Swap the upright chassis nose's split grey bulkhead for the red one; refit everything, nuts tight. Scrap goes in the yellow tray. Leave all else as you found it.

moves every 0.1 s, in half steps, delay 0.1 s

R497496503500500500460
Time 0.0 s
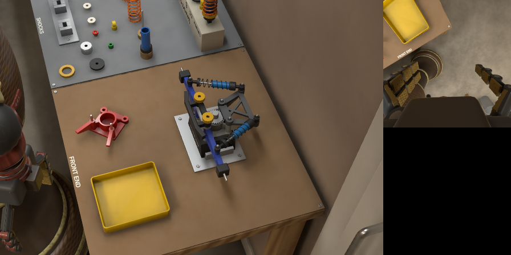C555 R427749378501600499484500401132e384605438

R510488510500498500460
R528476520500496500460
R552468535501492499500
R575472549503488500500
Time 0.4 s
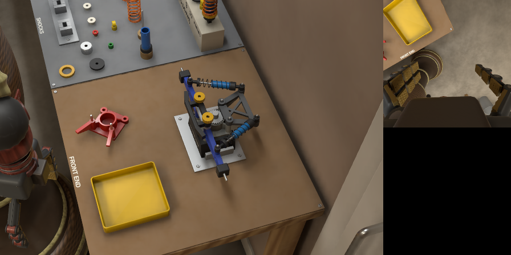C555 R431746381500600499486500401131e385604440

R589478558504482499460
R592484558506480500460
R591486556507478499460
R589486558507476499460
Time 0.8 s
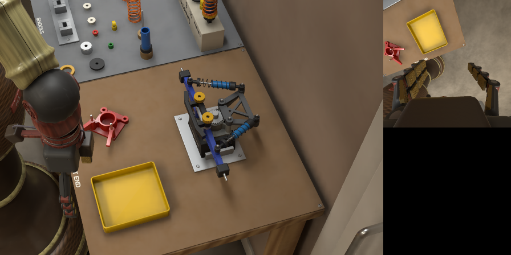C555 R450742393500600502499502400099e391604445

R589488561507474499460
R591490559507472499460
R592492558507472499460
R592494558506472500466
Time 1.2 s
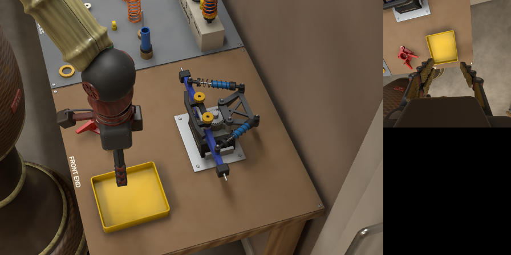C555 R470740405498600507519507402063e401607447

R591494559507472501500
R591494559507472501500
R589496558507472501500
R589496558506472500500
